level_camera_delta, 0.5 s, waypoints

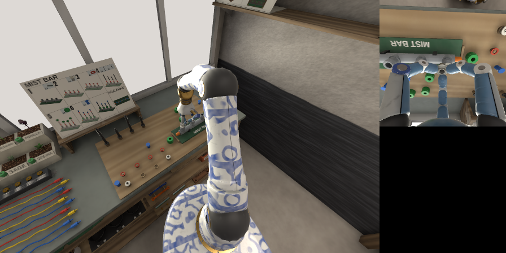R -21 629 584, -1 100 -1, -98 -1 -18, 17, tips 0 -19 132, 14 8 132, -12 7 132. Base. Camera 1515, 0 75 66, 100 0 0

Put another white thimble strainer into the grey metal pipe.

R538506553501504499496t500502499i499498499m501498499
